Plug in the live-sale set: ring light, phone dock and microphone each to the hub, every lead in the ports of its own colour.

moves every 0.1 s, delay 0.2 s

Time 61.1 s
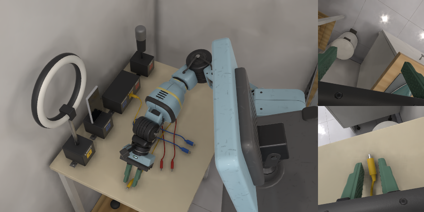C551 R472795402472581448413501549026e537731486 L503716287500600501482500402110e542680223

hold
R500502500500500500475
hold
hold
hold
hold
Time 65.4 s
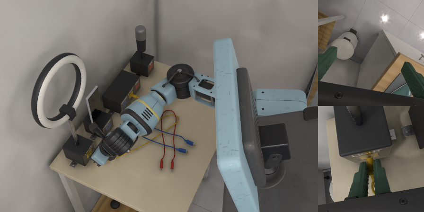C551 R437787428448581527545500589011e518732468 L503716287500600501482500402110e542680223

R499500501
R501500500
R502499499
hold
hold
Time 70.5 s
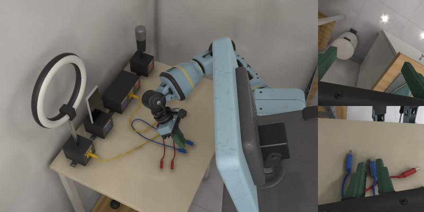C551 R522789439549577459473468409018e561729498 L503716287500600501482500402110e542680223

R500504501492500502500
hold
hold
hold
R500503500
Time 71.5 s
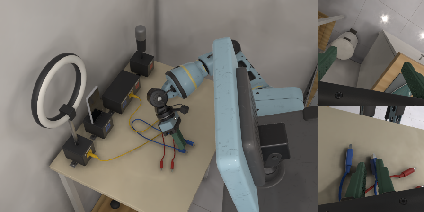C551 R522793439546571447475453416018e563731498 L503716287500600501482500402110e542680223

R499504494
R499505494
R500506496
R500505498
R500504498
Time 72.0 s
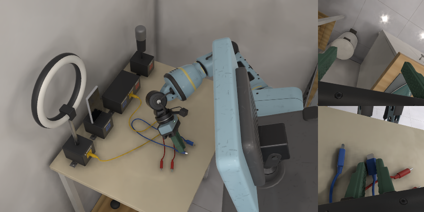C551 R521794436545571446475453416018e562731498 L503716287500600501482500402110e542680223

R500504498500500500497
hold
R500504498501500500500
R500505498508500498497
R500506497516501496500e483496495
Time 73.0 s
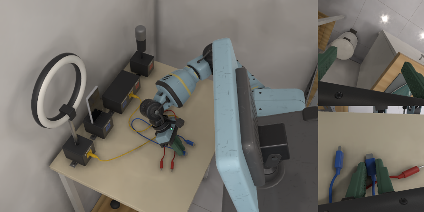C551 R521795435553579471471485405017e552730495 L503716287500600501482500402110e542680223

R501504501
hold
R501504501500500501497
hold
R501503501500500500492
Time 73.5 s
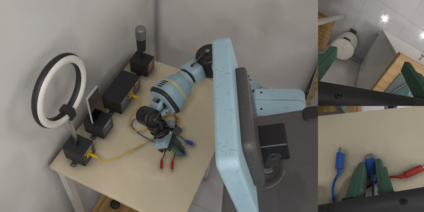C551 R521795435557581483471500404016e546730492 L503716287500600500482500402110e542680223

R501502501500500500492
R501498501501501500492
R501483501501504500500
R500466500500508500500
R498459499500512500500
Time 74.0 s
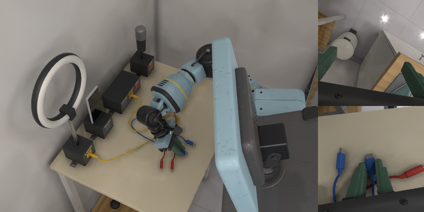C551 R521793435556581482469500405016e547729493 L503716287500600500482500402110e542680223

R496460499500516499500e514483508
R490467501499523499500e517485508
R484477503499529500500
R480486504500532500500
R479493504500533500500
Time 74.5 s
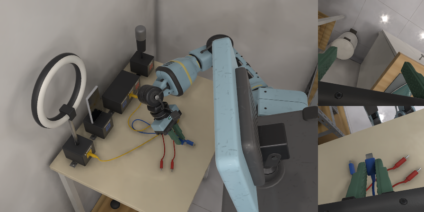C551 R518775435548581465441500419016e554723496 L503716287500600501482500402110e542680223

R478497504499532500500
R477500505499532500500
R477501505500533500500
R477501505500533501500
R477501505500532501500
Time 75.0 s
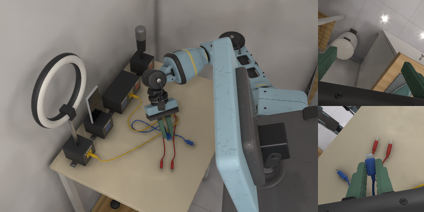C551 R506772438520580444405500468016e564722499 L503716287500600501482500402110e542680223

R477501506500532500500
R477500507500533500500e512495502
R477500506500533501500
R477500507500532501500
R477501507500532500500
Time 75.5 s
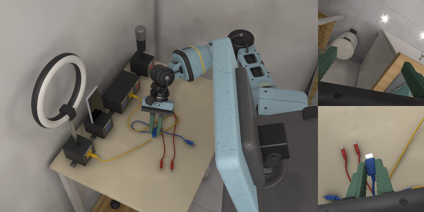C551 R493772441483581444404500529016e572721501 L503716287500600501482500402110e542680223

R477501507500533500500
R478501507500533500500
R478500507499532500500
R478500508499533500500
R478501508500533500500
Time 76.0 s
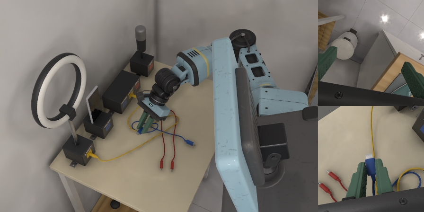C551 R480773446452581466443500582016e573721501 L503716287500600500482500402110e542680223

R478502508500533500500e476500495
R478504509500533500500e471499493
R477506510500533500500e467501491
R477511510500533500500e462505487
R477515510500532501500
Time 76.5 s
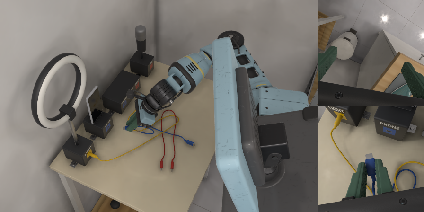C551 R469774450441581496494500600016e563721499 L503716287500600500482500402110e542680223

R480522510500526501500
R484526509500520500500
R490520507500513500500
R494512504500508500500
R497506502
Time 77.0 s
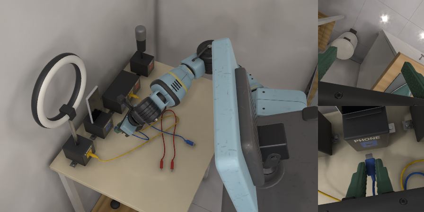C551 R458785455446581524541500591016e546726492 L503716287500600500482500402110e542680223

hold
hold
hold
R497499501
R493499502501501499500
R492499503
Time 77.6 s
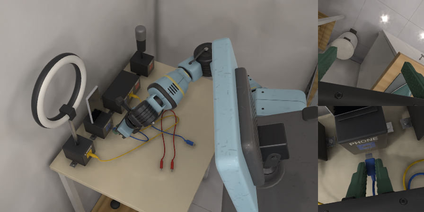C551 R457787456447580527545500589016e543728491 L503716287500600500482500402110e542680223

R494500502
R495500502
R496500502
R495500503
R493500504
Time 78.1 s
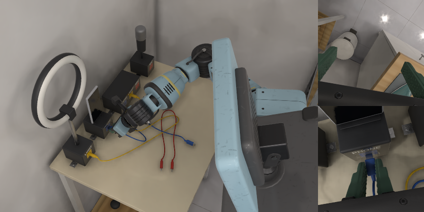C551 R454787458448581528546499589016e541728489 L503716287500600500482500402110e542680223

R491500505
R490500505e495497497
R490500505
hold
R496500503
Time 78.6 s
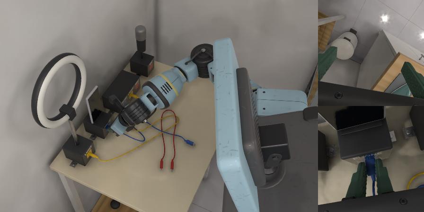C551 R452787458449582527546499589016e540727489 L503716287500600501482500402110e542680223

R499500501
R501500500
R502500499
hold
hold
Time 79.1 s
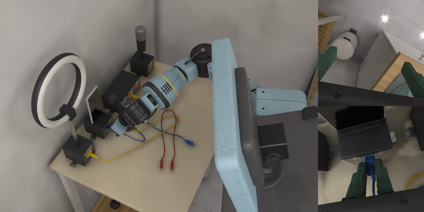C551 R452787458448581528546499589016e540727489 L503716287500600500482500402110e542680223

R502500499500500500515
hold
hold
hold
R506494498499498500500
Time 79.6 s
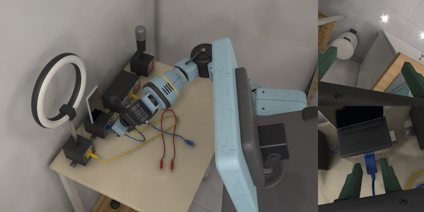C551 R452787458448580528546499589031e540727489 L503716287500600501482500402110e542680223

R517484494499495500500
R525481491500487500500
R528488491500476500503
R528496493499469500500
R527500495499467500500
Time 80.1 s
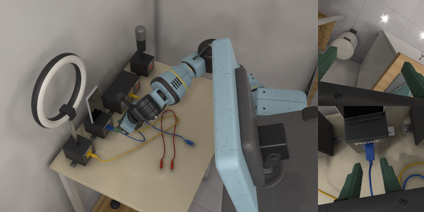C551 R462781455443581516527500596034e551724495 L503716287500600501482501402110e542680223

R526502495500467500500e539493512
R525502495500467500500
R524501495500467500500
R524502496500468500503
R524501496500469500500
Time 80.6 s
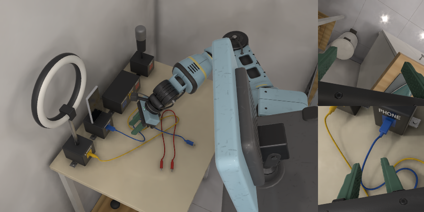C551 R474781452443581483472500596034e568722500 L503716287500600501482501402110e542680223

R524501496500469500500
R525502496500468500500
R526502496500468500500
R527502496500467500503
R527502496500466500500
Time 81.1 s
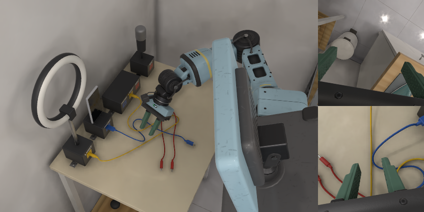C551 R488781450462581455424500564037e579722502 L503716287500600501482500402110e542680223

R527502496500466500500
R527502497500467500500
R528502497500467500500e489498499
R528501497500466500500
R527501498501467500504
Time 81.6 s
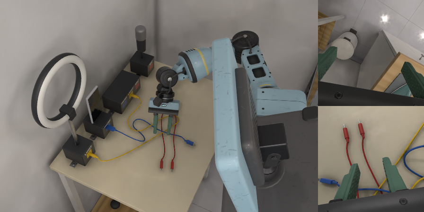C551 R503782448495580441400500508040e578723502 L503716287500600501482500402110e542680223

R527502498501467499500
R527502498500467500500
R527502499500467500500
R527502499501467500500
R525501499501469500500
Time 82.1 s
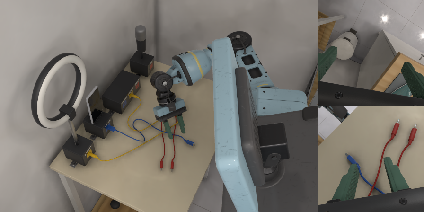C551 R518783446530581449415499448044e572723501 L503716287500600500482500402110e542680223

R522501499500473500503e490498498
R516501500500480499500
R509501500500488499500
R504500500500494500500
R501500500
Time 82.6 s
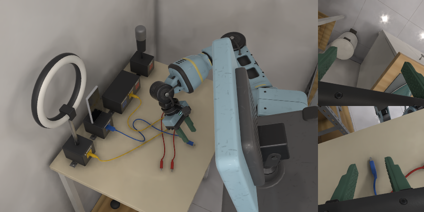C551 R529784446551581470450500413047e566723500 L503716287500600500482500402110e542680223

hold
hold
R501505501493501504471
R501510503485501508500
R502512504482500509500
R501512504482500510500
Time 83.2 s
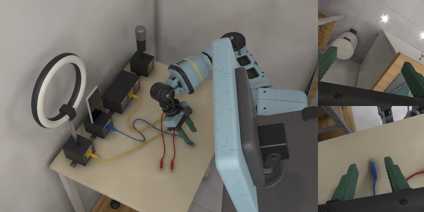C551 R529785446549581468451495413038e568723500 L503716287500600501482500402110e542680223

R501511503483501509500
R501510503485501508500
R501508502489500506500
R500505501493500504500
hold
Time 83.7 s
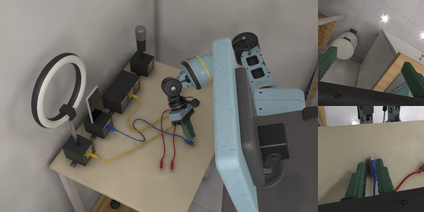C551 R530791448535573441455458421018e581725502 L503716287500600501482500402110e542680223

hold
R500500500
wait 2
R500503500500499500500
R500505500500499501500
R500504499
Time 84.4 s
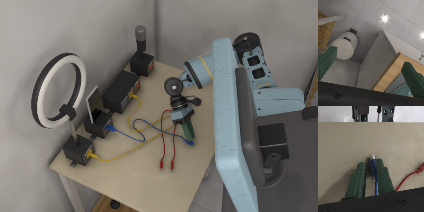C551 R530792448533571438456453423018e581725502 L503716287500600500482500402110e542680223

hold
R499503497
R498504495
R497504494
R498505495
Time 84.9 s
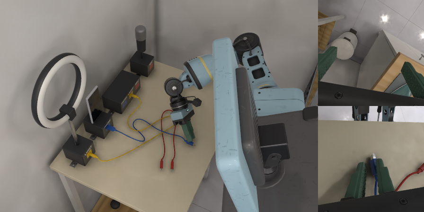C551 R530793447533571438457453423018e581725502 L503716287500600500482500402110e542680223

R498506496
R499505497
hold
R499504498500500500497
hold
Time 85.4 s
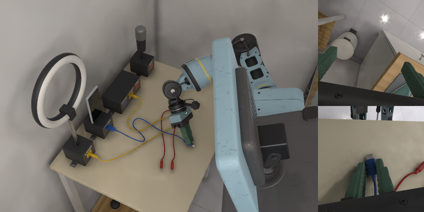C551 R529794445533571438457453423018e578726501 L503716287500600500482500402110e542680223

R499504498501500500500
R499505498508500497497
R499506497515500493500
R499506498518500491500e477499497
R499506498519500490500
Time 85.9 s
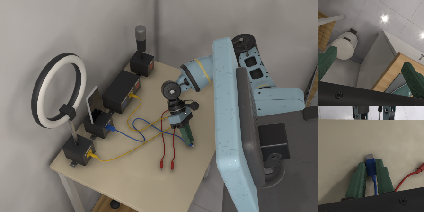C551 R529794445535573442456458420017e577726501 L503716287500600500482500402110e542680223

R500506499519500490500
R500506499518500491497
R500505500511500495500
hold
R501504501501501500500
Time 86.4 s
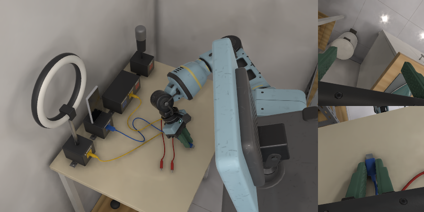C551 R528795444550581469452496412017e563726499 L503716287500600501482500402110e542680223

hold
hold
R501502501500500500492
R501498500500500500492
R501483500501504500492
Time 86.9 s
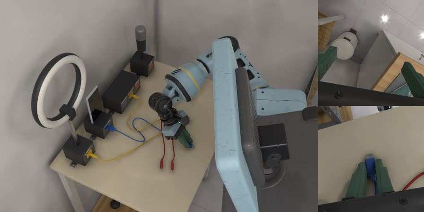C551 R528795444552581471452500413016e561727498 L503716287500600501482500402110e542680223

R500466500501509501500
R499458500500512500500
R496459502499516499500
R490467506500523499500
R484477509500529500500
